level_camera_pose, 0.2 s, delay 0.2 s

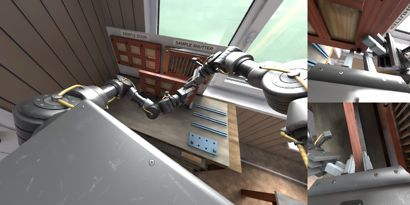R 214 470 484, -47 87 18, 36 0 93, 22. L 241 480 435, 83 0 55, 0 -100 0, 29. Base. Head 34 54. Camera 708, 0 81 58, 100 0 0
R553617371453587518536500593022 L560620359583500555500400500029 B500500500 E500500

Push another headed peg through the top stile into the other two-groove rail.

R553619371453587517536501593000 L560624344587514548505402519029
